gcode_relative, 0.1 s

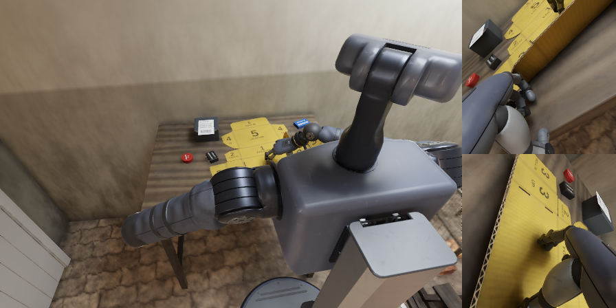R 530 -43 16, 21 -3 -98, 22 97 2, 94, tips 14 -8 124, 24 103 125, 6 99 125, -10 40 66, -21 39 60. L 349 166 4, 9 -1 -100, -99 8 -9, 29, tips 16 -17 107, 16 -78 108, 6 -44 74, -10 -40 66, -21 -39 60. Base. Camera -278 274 873, 72 -9 -69, -16 -99 -4

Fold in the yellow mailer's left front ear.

T1 G91 G1 X0.0 Y0.0 Z0.0 A0.0 B0.0 C0.0 S79.9
T2 G91 G1 X4.3 Y-0.1 Z0.1 A0.0 B0.0 C0.0 S28.5
